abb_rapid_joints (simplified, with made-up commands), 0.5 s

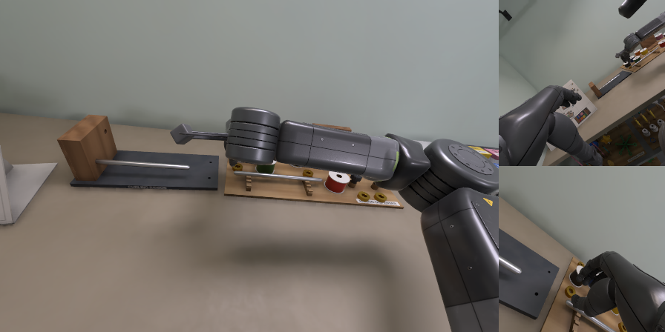R joints 120 44 -89 112 43 -91 84, 635 -200 890, 34 -13 -93, 88 -29 37, 24, tips 14 27 124, 21 66 125, 5 67 125, -13 67 122, -27 69 109. L joints 150 108 -37 128 136 -97 22, 200 331 1066, 45 -21 -87, -78 37 -50, 96, tips 15 12 123, 21 -106 124, 4 -106 125, -13 -107 122, -28 -104 102. Torso joints 98. Base. Head -24 20. Camera 240 -37 1172, 71 -39 -59, -39 -91 13
T_ROB_R: MoveAbsJ [119.8,43.7,-89.2,112.2,42.8,-90.7,83.9], v10, fine, tool0;
T_ROB_R: g_MoveTo 24.3;
T_ROB_R: Set_thumb [14.5,27.1,124.5];
T_ROB_R: Set_index [20.7,66.2,125.3];
T_ROB_R: Set_middle [4.5,66.7,125.4];
T_ROB_R: Set_ring [-12.7,67.0,121.8];
T_ROB_R: Set_little [-27.2,68.8,109.3];
T_ROB_L: MoveAbsJ [149.6,108.3,-37.4,128.2,136.0,-97.0,21.7], v10, fine, tool0;
T_ROB_L: g_MoveTo 96.0;
T_ROB_L: Set_thumb [15.1,12.0,123.1];
T_ROB_L: Set_index [21.1,-105.7,124.2];
T_ROB_L: Set_middle [4.0,-106.2,125.3];
T_ROB_L: Set_ring [-12.5,-106.9,121.5];
T_ROB_L: Set_little [-28.1,-104.4,102.2];
Set_torso [97.8];
Set_base [0.0,0.0,0.0];
Set_head [-24.1,19.7];

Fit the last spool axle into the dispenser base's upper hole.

T_ROB_R: MoveAbsJ [116.4,63.3,-93.8,126.1,27.1,-85.1,87.2], v300, fine, tool0;
T_ROB_R: g_MoveTo 24.5;
T_ROB_R: Set_thumb [14.6,26.9,124.5];
T_ROB_R: Set_index [20.7,65.5,125.2];
T_ROB_R: Set_ring [-12.7,67.1,121.8];
T_ROB_R: Set_little [-27.1,69.0,109.3];
T_ROB_L: MoveAbsJ [149.6,108.5,-37.7,128.3,135.9,-96.8,21.5], v10, fine, tool0;
Set_torso [98.6];
Set_base [0.1,0.0,0.0];
